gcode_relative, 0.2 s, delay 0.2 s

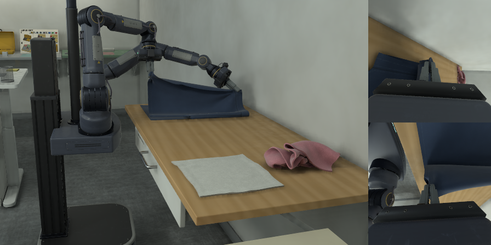R 325 -40 1059, 2 -38 -93, 100 5 0, 3. L 751 -75 985, 62 -56 -54, 5 -66 75, 5. Base. Camera 80 -1833 1354, 22 93 -28, 98 -22 3

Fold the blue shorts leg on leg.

T1 G91 G1 X-0.9 Y17.0 Z-20.2 A-0.5 B-0.1 C0.0 S3.6
T2 G91 G1 X-0.3 Y8.3 Z-10.1 A-0.4 B0.0 C-0.2 S4.5
